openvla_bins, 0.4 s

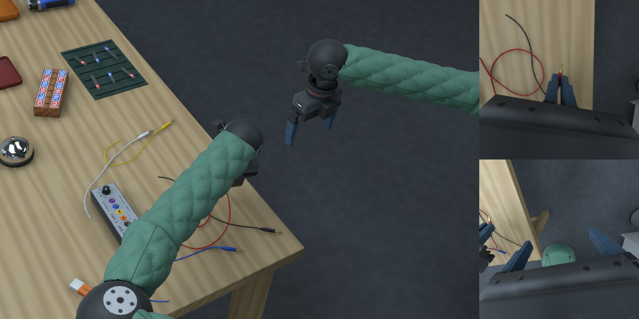R 162 -65 1593, -12 70 70, 79 -36 50, 110. L -35 57 1576, -19 46 87, 95 -12 28, 7. Camera 1214, 12 -70 -70

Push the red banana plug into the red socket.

128 128 128 128 128 128 255 108 125 107 95 109 86 0
